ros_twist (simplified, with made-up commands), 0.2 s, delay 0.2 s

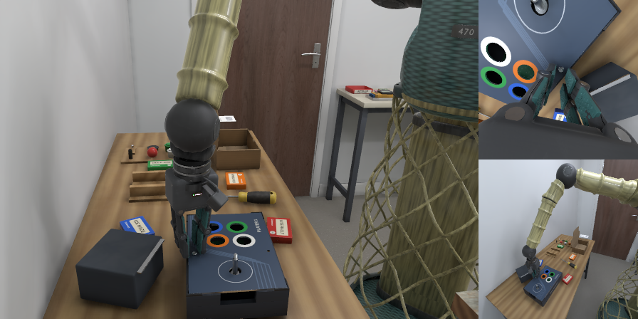R 822 -261 81, -2 -7 -100, 91 -41 1, 20. Base. Camera 1232 181 495, -72 -58 -38, -64 77 3

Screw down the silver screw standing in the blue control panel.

twist: {linear: {x: -0.016, y: -0.034, z: 0.048}, angular: {x: -0.02, y: 0.03, z: 0.08}}
gripper: {position: 0.020}
cmd_vel: {linear: {x: 0.000, y: 0.000}, angular: {z: 0.00}}
